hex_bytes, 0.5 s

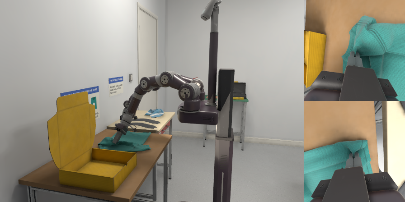R -230 546 1834, -18 98 6, 29 0 96, 5. L -252 537 1514, -43 79 -43, 21 55 81, 4. Base. Camera 580, 0 16 99, 100 0 0

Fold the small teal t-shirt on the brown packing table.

7BF8008187FB7E07FDED67888358097C37AC7C6FFF800800800
